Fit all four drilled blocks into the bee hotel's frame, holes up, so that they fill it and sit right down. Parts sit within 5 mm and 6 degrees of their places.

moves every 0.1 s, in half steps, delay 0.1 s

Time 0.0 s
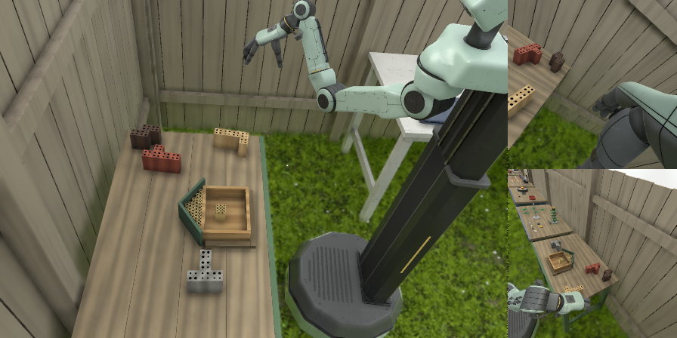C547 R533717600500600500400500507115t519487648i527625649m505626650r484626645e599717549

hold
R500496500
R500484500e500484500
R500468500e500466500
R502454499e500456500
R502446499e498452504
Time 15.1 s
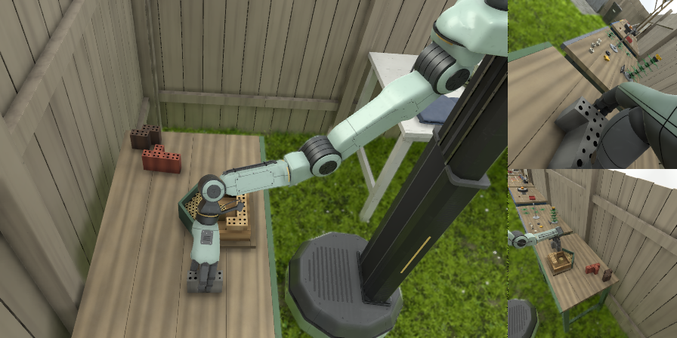C547 R492774397486599499507500400115t519488648i531624649m508624650r486548579e573702455

hold
Rt500505501i500496501m500499500
Rt500509501i500493501m500495500
hold
Rt500501500i500498500m500495500
Ri500502500m500495500
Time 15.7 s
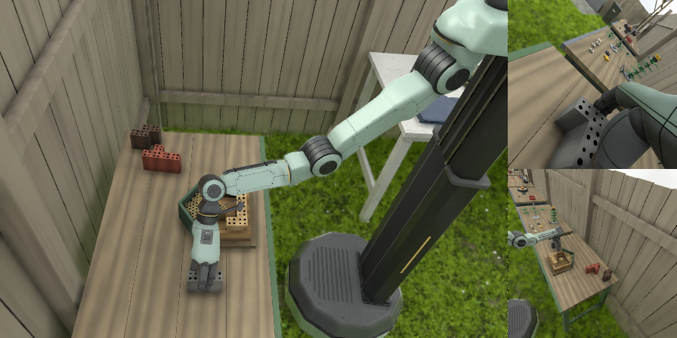C547 R492774397486599499507500400106t519494648i531619650m508619650r486548579e573702455

Rm500495500
Rm501500500
Rt500516502i499493501m500495500r500500499
Rt501530503i499486502m500489500r500500497
R500500500t501540501i499481502m499482499r500500496
Rm500481499
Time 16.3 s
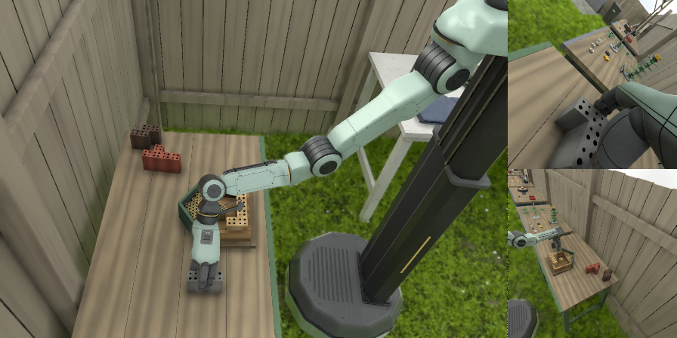C547 R492774397486599499507500400102t520496649i530617650m508617650r486548577e573702455

Ri499482502m500480499r500500497
Rr500500497
Rr500500497
Rr500501497
Rr500501497
hold
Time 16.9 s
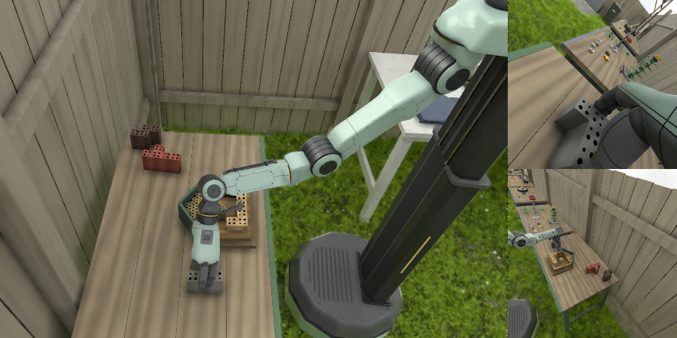C547 R492774397486599499507500400101t519496649i531617650m508617650r486548572e573702455

Rr500501497
R500492500e500490500
R500478500e500476500
R500460500m499480499r500502499e500464500
R500446500e500460500
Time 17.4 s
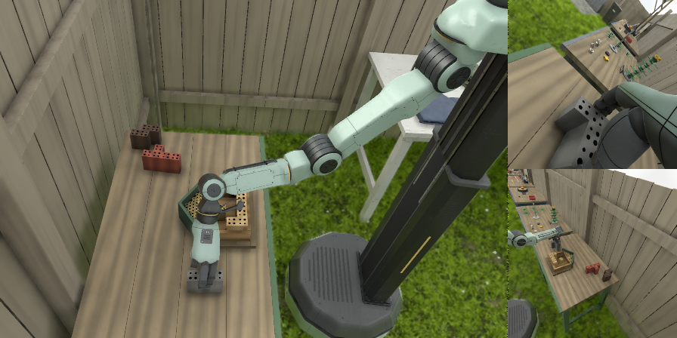C547 R492771397486599499507500400101t519496649i531617650m508617650r486550568e573698455

R501444502e501460502
R503450501e500460500
R500456500e500458500
R500458500499500498500e498458501
R500460500e498460501
